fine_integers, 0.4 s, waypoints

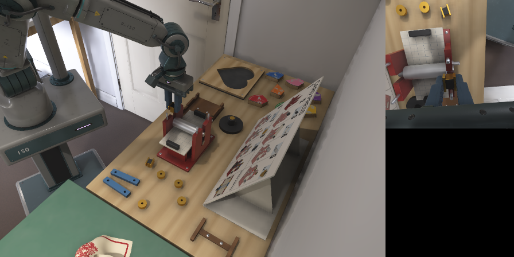R 386 370 157, 0 -1 -100, -92 -40 0, 20. Base. Camera 963 11 753, -56 42 -71, 58 82 3
38581,36983,15699,26202,-17233,33,2009,0,0,0

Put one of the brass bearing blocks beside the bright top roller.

38620,36825,14742,26205,-17232,33,43,2,0,4
